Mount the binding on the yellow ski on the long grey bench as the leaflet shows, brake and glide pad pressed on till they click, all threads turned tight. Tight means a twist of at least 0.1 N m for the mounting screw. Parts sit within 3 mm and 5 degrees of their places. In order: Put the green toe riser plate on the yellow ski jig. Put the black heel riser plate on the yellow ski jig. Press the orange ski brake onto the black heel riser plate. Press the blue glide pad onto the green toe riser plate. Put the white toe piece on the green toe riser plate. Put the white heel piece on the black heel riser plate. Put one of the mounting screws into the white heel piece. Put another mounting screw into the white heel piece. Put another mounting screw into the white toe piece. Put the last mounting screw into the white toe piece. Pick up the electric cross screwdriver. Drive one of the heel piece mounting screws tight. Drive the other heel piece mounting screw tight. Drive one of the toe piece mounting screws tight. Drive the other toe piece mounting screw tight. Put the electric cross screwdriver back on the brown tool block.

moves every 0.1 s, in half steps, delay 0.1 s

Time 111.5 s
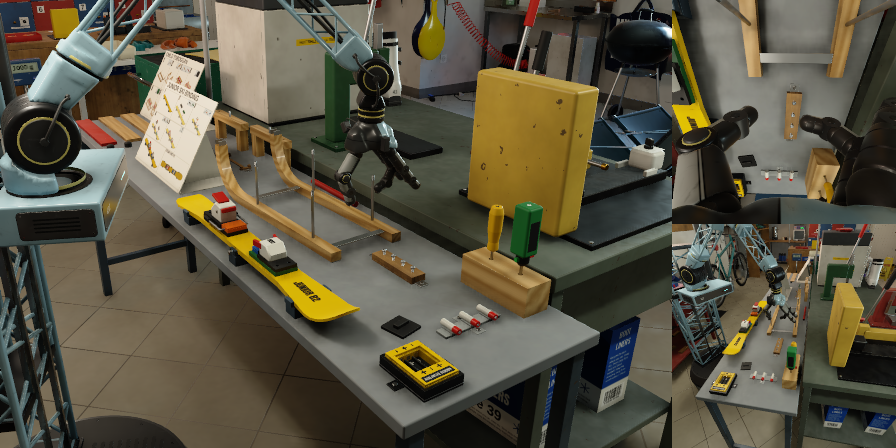C524 R523637609498600502584501554051t500454672i530623659m500528660r470620661e435492596

R543586488t500510488m500495500
R522580493498500496500t500509493m500495500
R507550495t500507497m500496499
Rt500506500m500497500
R499500501t500505501
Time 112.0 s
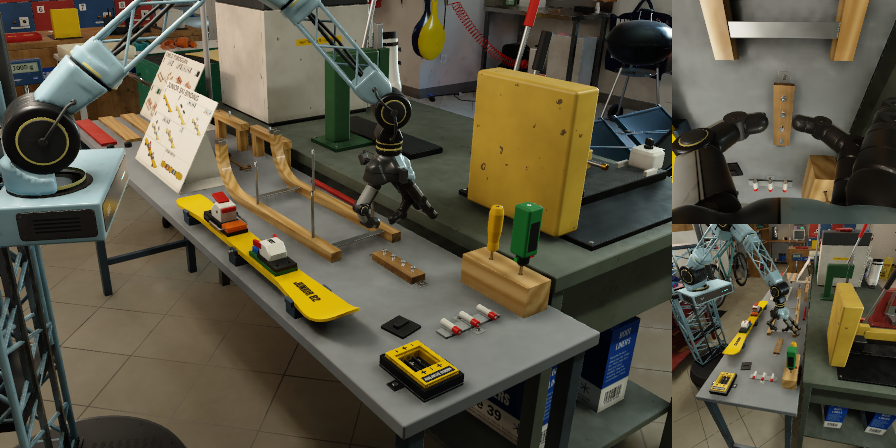C524 R532654607499600500584500554027t500469657i530623659m500519660r470620661e448505598

Rt500507501
hold
R500500500t500505500
R500512500t500500499m500499499
R500534500t500502498i500500499m500495498r500503497
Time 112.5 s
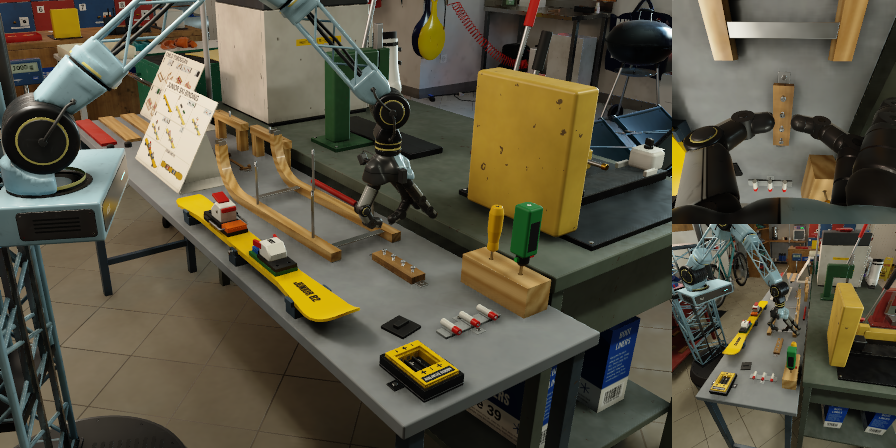C524 R531653607500600500584500554019t500476658i530623659m500519660r470620661e448505598

R500550500t500501500i500502498m500500499r500505496
R501552499t500501500i500502498m500499500
R501538499499500499500t500502500i500503497m500502501r500503497
R500520500t500502500i500505496r500504496
hold
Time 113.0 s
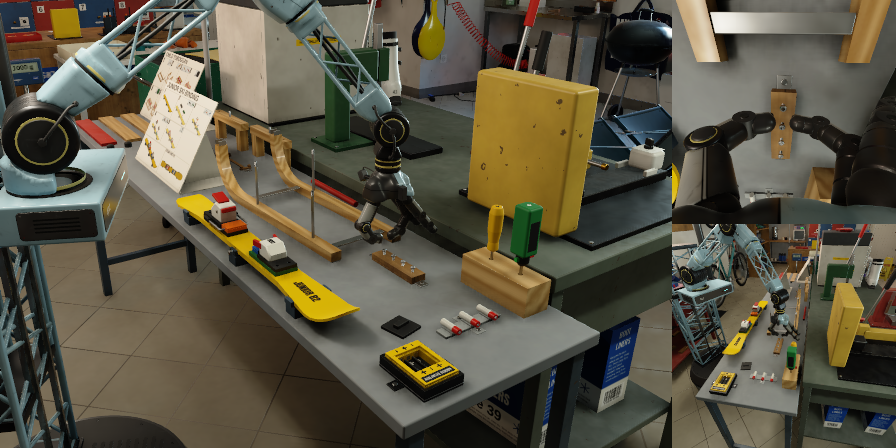C524 R532664607500600500584500554016t500478658i530621660m500517660r470621660e452511599

Ri500504497
Ri500501499
R500502500
R499510499
R500520497501500501500i500502498
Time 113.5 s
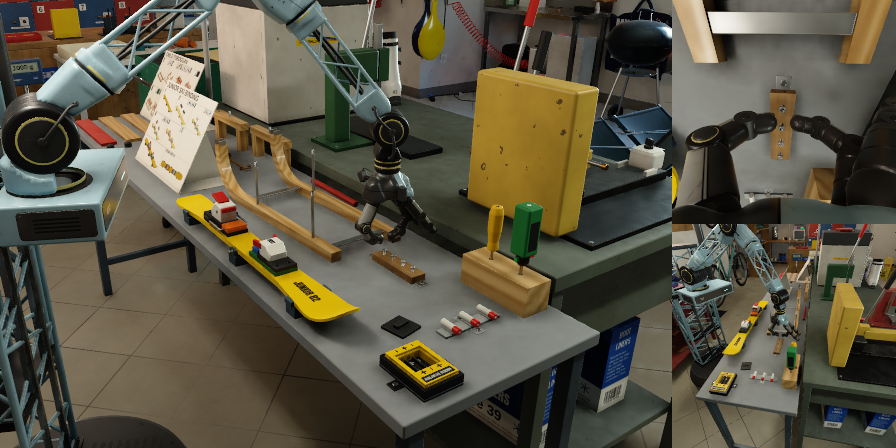C524 R532664607500600499584500554016t500479658i530623658m500518660r470621660e452511599

R500526497
R501522499
R499516499
R500514500
R499510499
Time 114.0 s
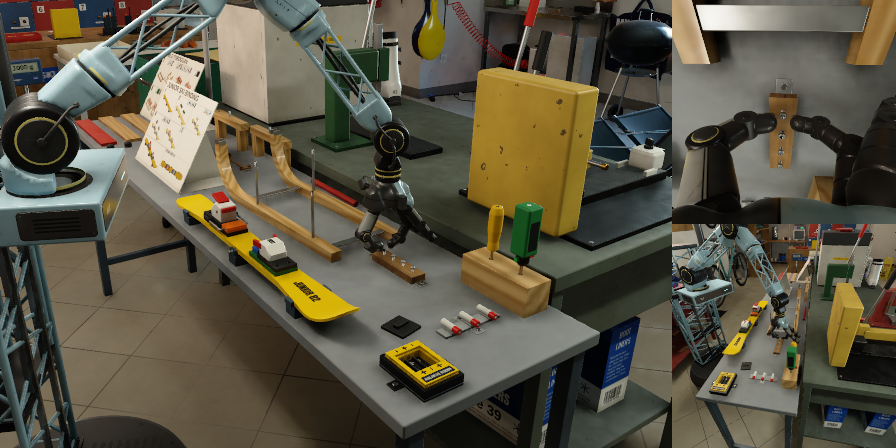C524 R532670607500600500584500554016t500479658i530623659m500518660r470621660e455514599

hold
hold
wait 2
Rt500504500i500502498m500497500r500504497
R500500500t500505500m500495500
Rt500505500
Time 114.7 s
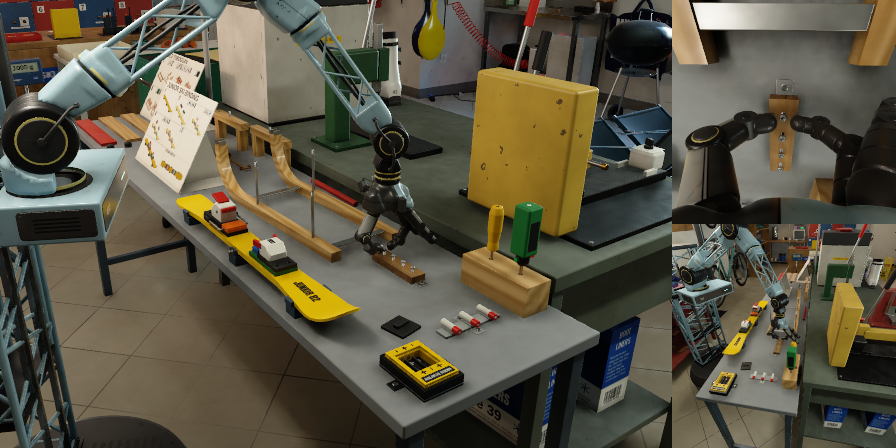C524 R532671607500600500584500554014t500480658i530623659m500517660r470622660e455515599

Rt500504500m500495500
Rt500504500m500495500
Rm500495500
Rt500500499m500499499
Rt500501498i500500499m500496497r500496503
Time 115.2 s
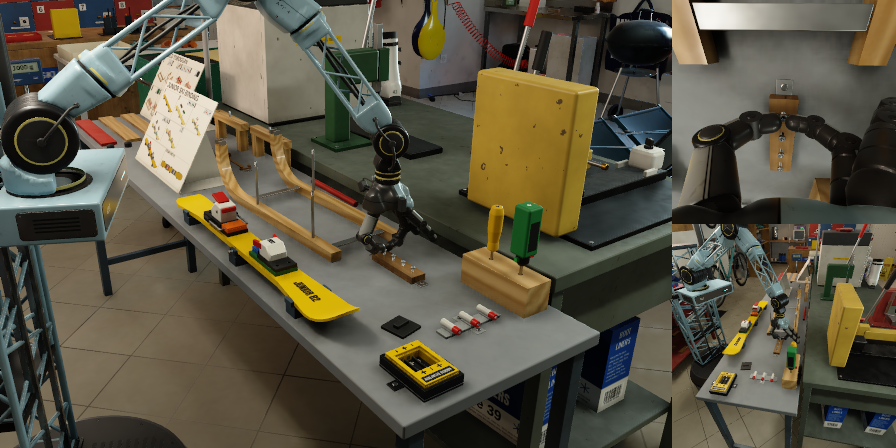C524 R532670607500600500584500554003t500485658i530622659m500512661r470625657e455515599

R500498500i500497502r500493506
R500490500t500504498i500496503m500494497r500493506
R500484500i500497503r500492506
R500482500t500505498i500498502m500493497r500492506
R500482500i500497502m500492496r500492506
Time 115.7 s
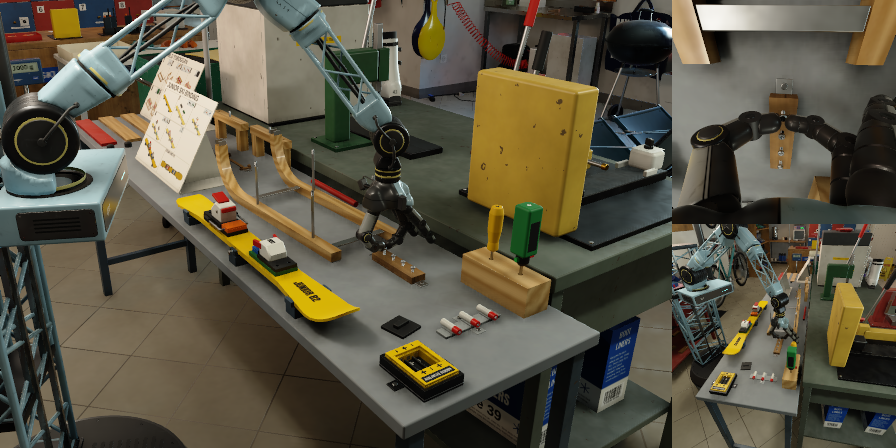C524 R532669607500600500584500554003t500484658i530614666m500511660r470617664e455514599

R500480500i500496503r500492505
R500484500i500497502r500492505e492492506
Rt500505497i500499501r500493504
R500500500r500492504
hold
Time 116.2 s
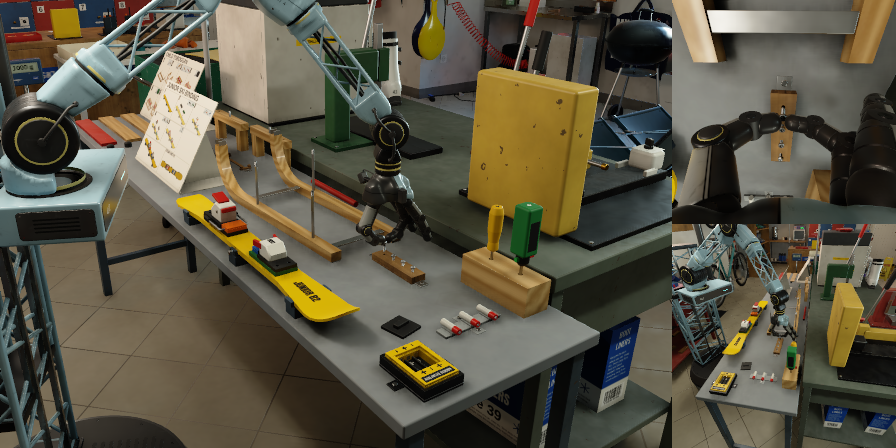C524 R532665607500600500584500554003t500484658i530609670m500511660r470605672e453512599

Rr500494503
R500492500r500495502
R500460500
R500424500
R496394502
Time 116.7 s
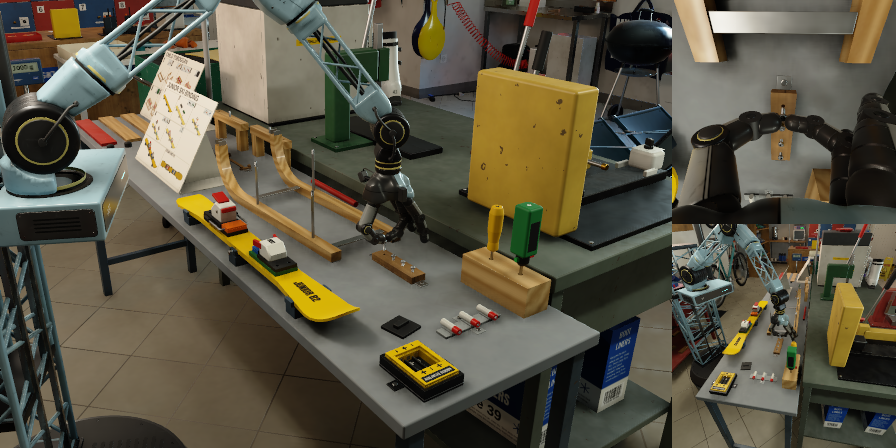C524 R532661607500600500584500554003t500484658i530607671m500511660r470595676e450508598

R486388506500502500500
R468392514
R448400520499504501500
R429418530499504501500
R414436537499504501500
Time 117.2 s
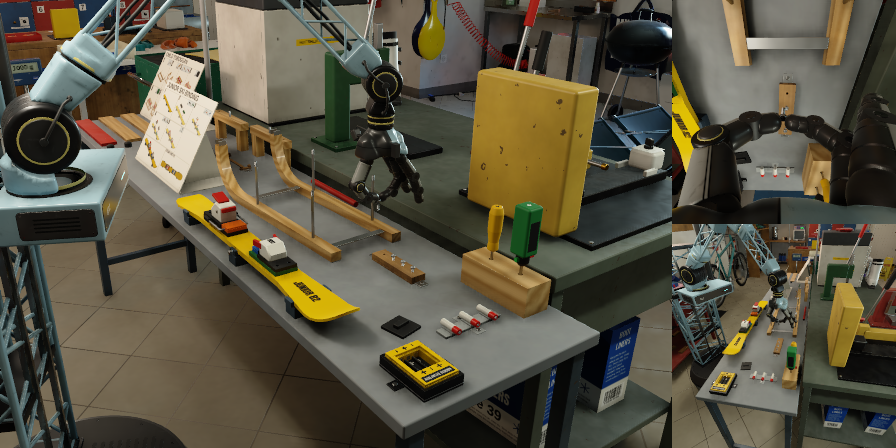C524 R526637609501600500585499553003t500484658i530607671m500511660r470595676e437494597

R401456542499504501500
R394470544500504503500e421454512
R393482545500504503500
R391488547499504501500
R393490545499504501500
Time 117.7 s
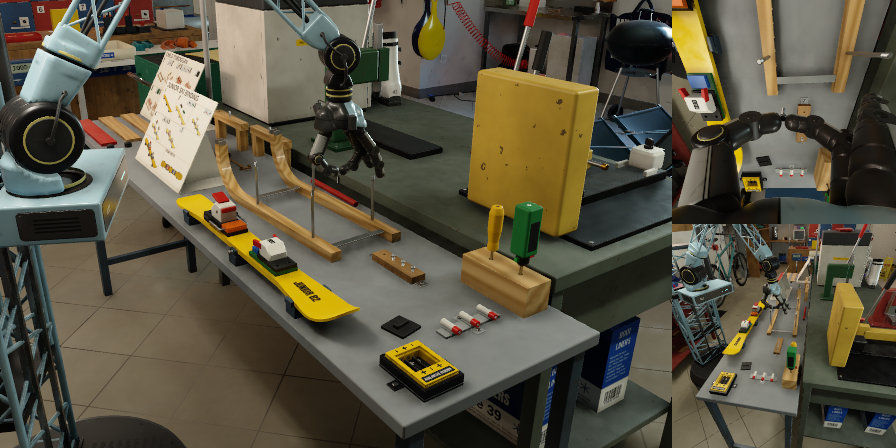C524 R502626619501600500587499549003t500484658i530607671m500511660r470595676e417481598

R390492545500506500500
R391492547
R391492547500504503500
R393490545500504503500
R393492545
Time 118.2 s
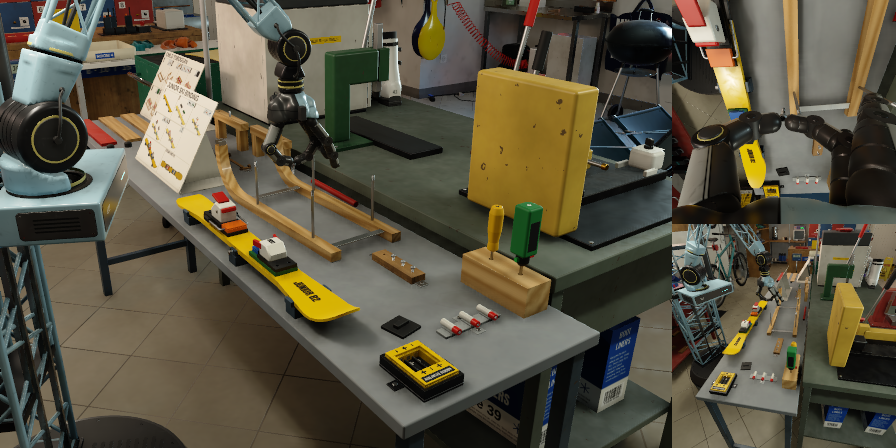C524 R474623631501600500589499546003t500484658i530607671m500511660r470595676e399472598

R390492545500504500500
R391496544499504501500
R393506545500506503500
R397520544
R402542541501504501500
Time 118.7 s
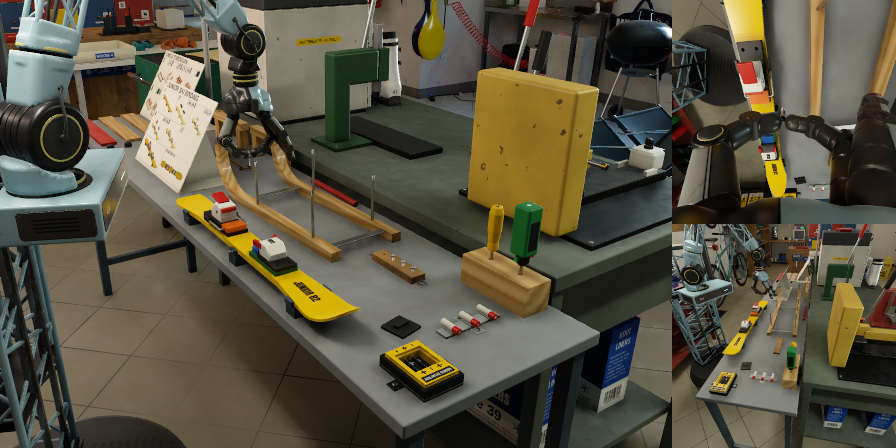C524 R447623642501600500591499542003t500484658i530607671m500511660r470595676e385468595

R414564534500504500500
R437586526e511526570
R461600518501502501500e529538584
R482602508501502501500e546546580
R494592500
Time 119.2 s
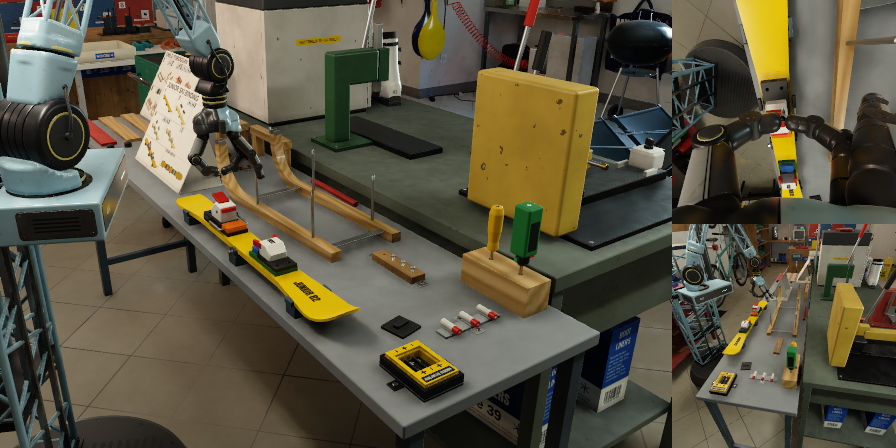C524 R428640650501600499592500540003t500484658i530607671m500511660r470595676e384472609

R500556497
hold
R500500500
hold
hold
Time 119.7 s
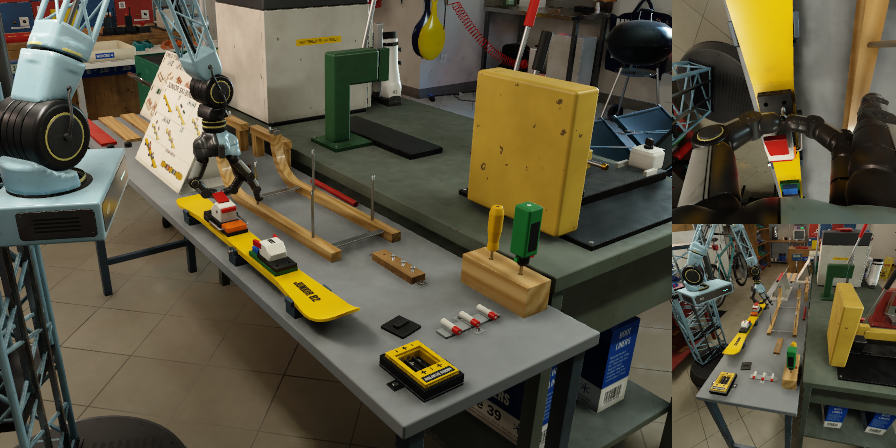C524 R427652650500600500592500539003t500484658i530607671m500511660r470595676e391478618

hold
R500504503500502500500
R499512507
R499514507
R499510504
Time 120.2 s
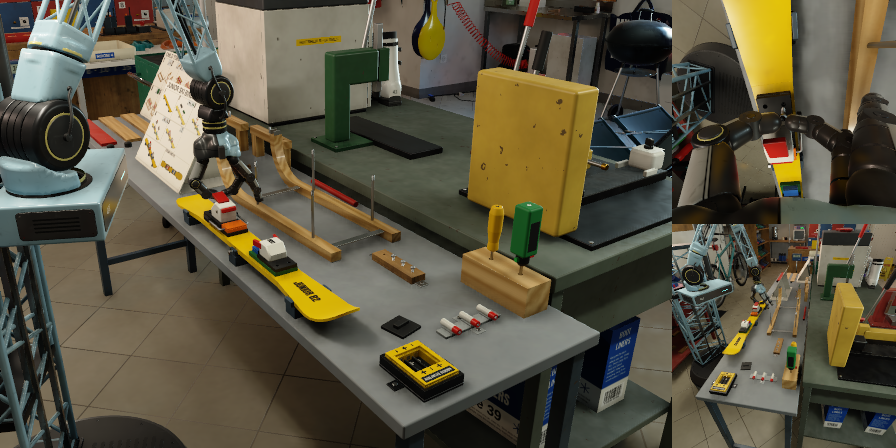C524 R427654651500600500592500538003t500484658i530607671m500511660r470595676e392480619

R501506499
R501506499
R501506499
R500506500
hold
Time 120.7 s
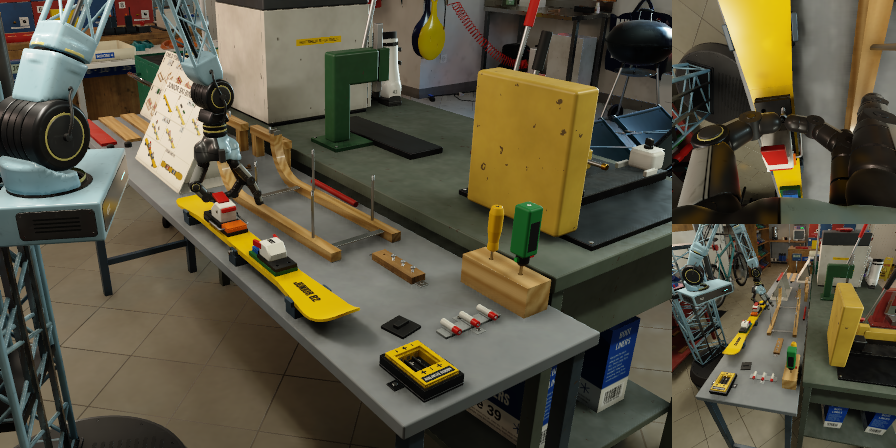C524 R427656651500600500592500538003t500484658i530607671m500511660r470595676e393481620

hold
hold
R500504500
R500510500
R500514500
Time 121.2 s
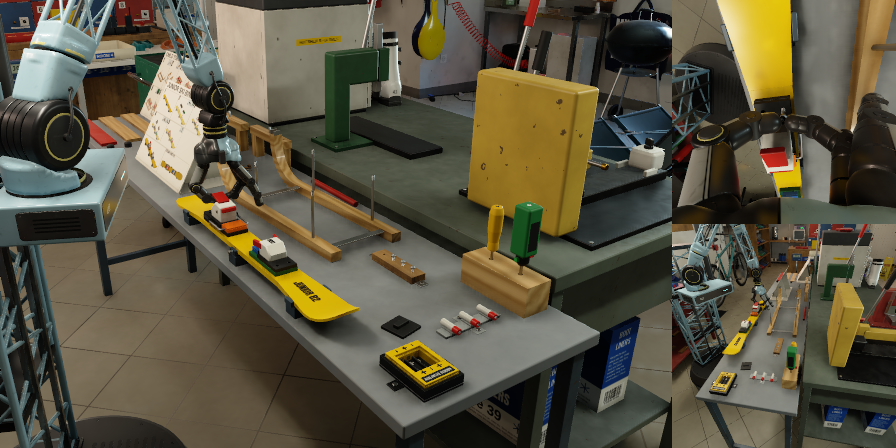C524 R427657652500600500592500538003t500484658i530607671m500511660r470595676e393481621

R500512497
hold
R500502500
hold
hold
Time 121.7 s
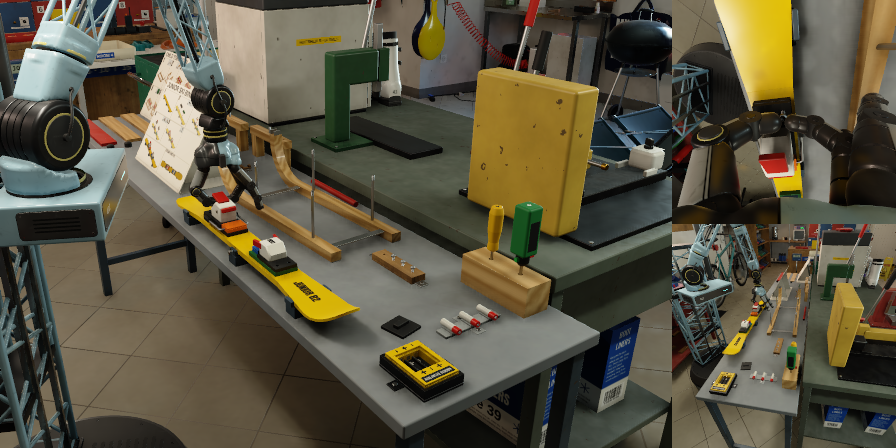C524 R427659651500600500592500538003t500484658i530607671m500511660r470595676e395482622

hold
Rt500503499i500501500m500496498
Rt500499500m500499500
R500498500m500501500
Ri500500501
Rt500498500i500502499m500504500r500505497
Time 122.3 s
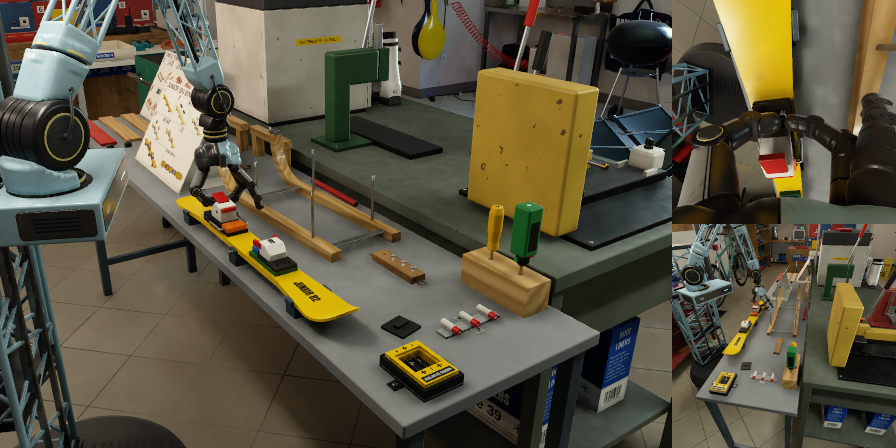C524 R427659652500600500592500538004t500484658i530607671m500511660r470595676e395482622

Rt500495500i500509493m500507500r500517491
Ri500511491r500520488
Ri500509493r500516490
Rt500499500r500512491
Ri500514489r500510492
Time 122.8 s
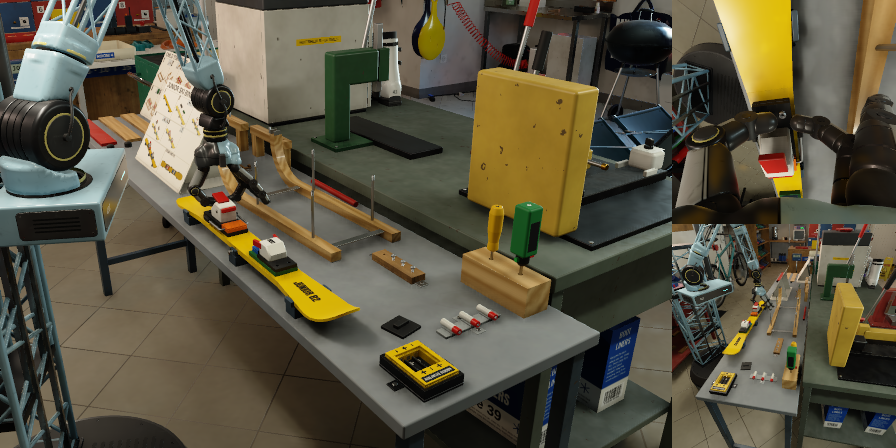C524 R427659652500600500592500538015t500479658i530612667m500518660r470615664e395482622

Rr500507495
Ri500510491r500504497
Rr500502499
Ri500503497
Ri500503497
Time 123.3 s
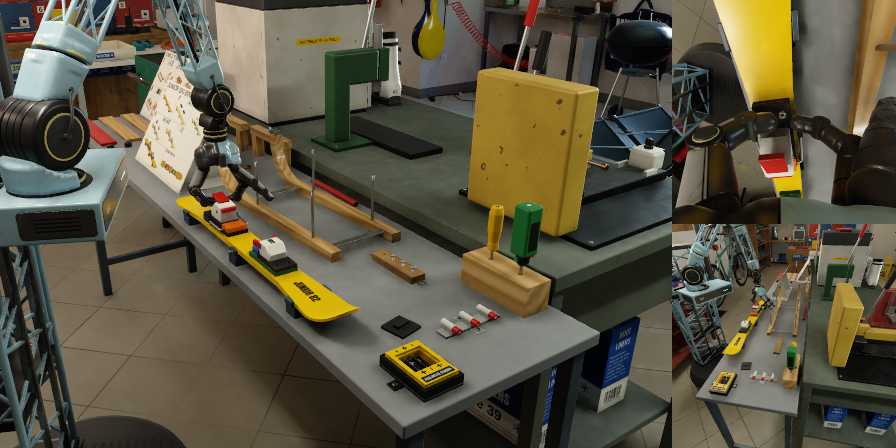C524 R427659652500600500592500538016t500479658i530621660m500518660r470625657e395482622

R501496499i500503497
R501482499i500503497
R501462499i500503497
R503436497i500503497
R511418494
R529410486500498500500i500503497
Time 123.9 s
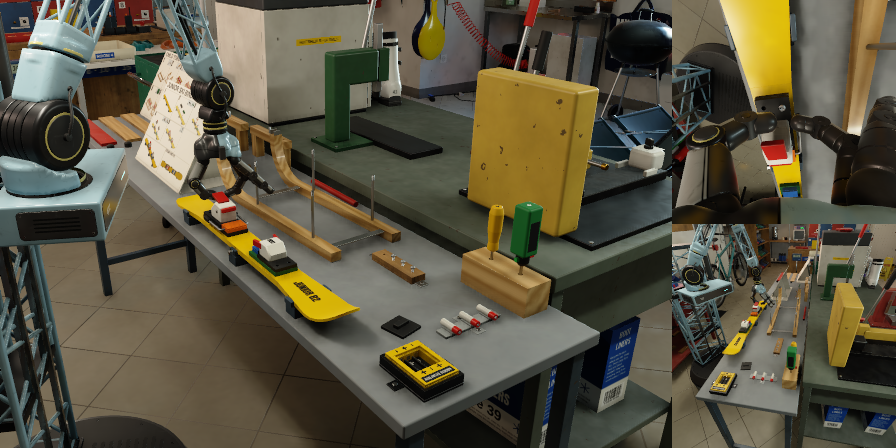C524 R428652651500600500592500538016t500479658i530619662m500518660r470625657e391478617

R551414474499496501500i500506494
R574430465499496501500
R589450457499496501500
R599470452500496500500
R601486449500496500500
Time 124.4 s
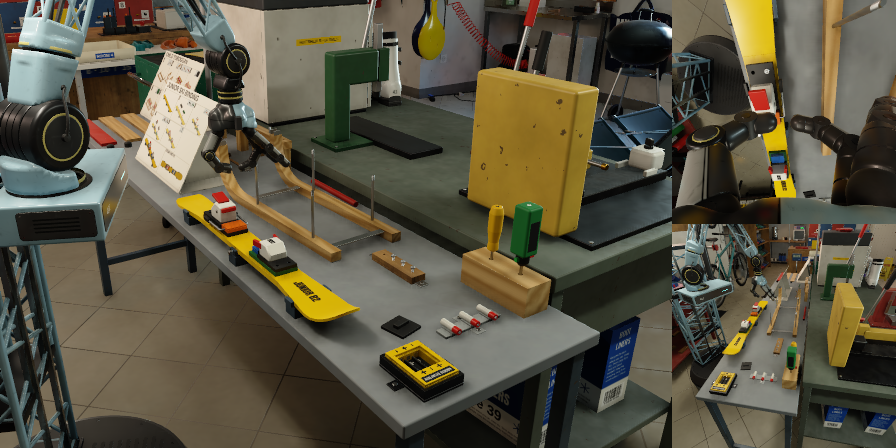C524 R441632645500600500591500541016t500479658i530619662m500518660r470625657e388470602

R603496448500496500500
R603498451499496499500
R603500451499496499500e550518502
R603500451499496499500e552522502
R604500449500496500500e555522499
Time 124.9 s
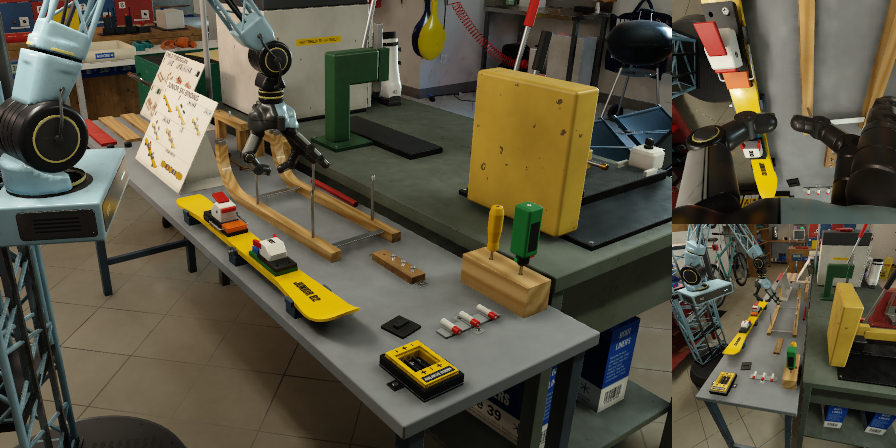C524 R467630632500600500590500544016t500479658i530619662m500518660r470625657e400473599

R603500448500496500500e558524494
R603500448
R603500451500496497500
R603500451
R603500451499496499500
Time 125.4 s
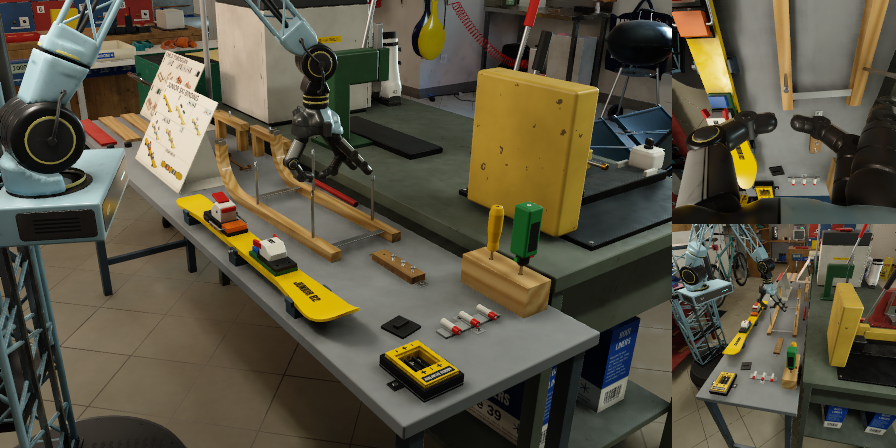C524 R493630620499600500588500547016t500479658i530619662m500518660r470625657e415479598

R603504448500496500500
R603508451501496499500
R600518451501496499500i500503497
R596530452500496497500
R586554457499496499500i500503497
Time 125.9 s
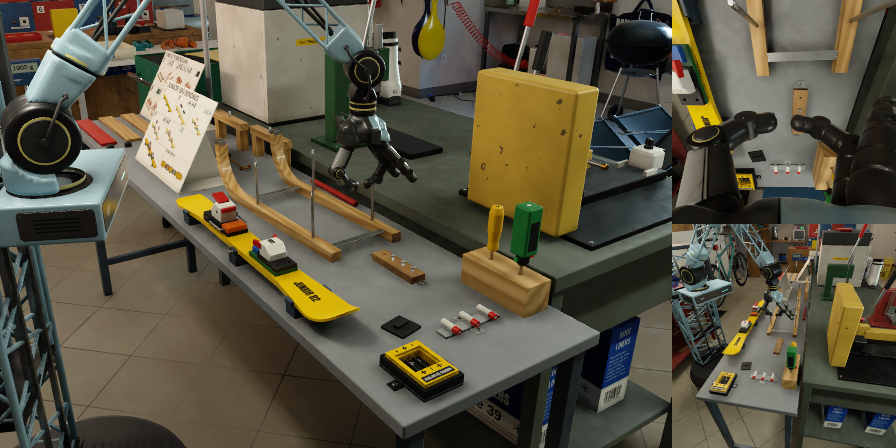C524 R519632607499600500586500550016t500479658i530619662m500518660r470625657e432489594

R575572463500496497500i500503497
R554590474
R535600483500498497500i500505496e560564506
R515602492e550560511
R504590498500498497500e537550510
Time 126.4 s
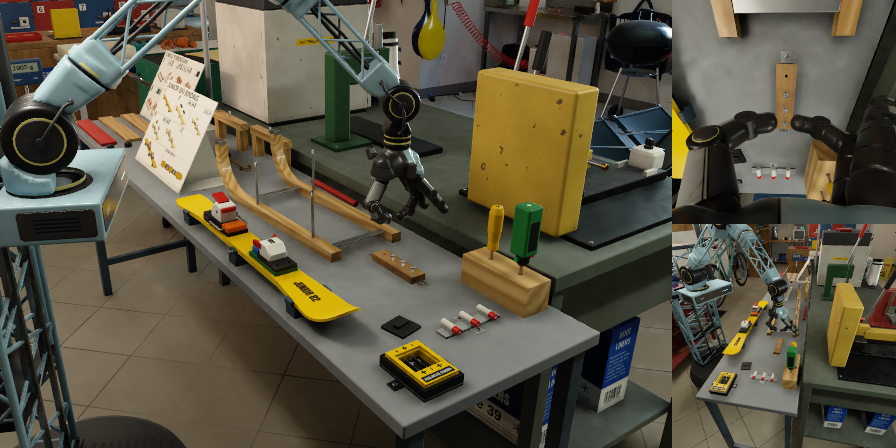C524 R536650599499600500585501553016t500479658i530616664m500518660r470625657e450505592

R497556500i500505496
Ri500504496
R499500501
Ri500504496
Ri500503497
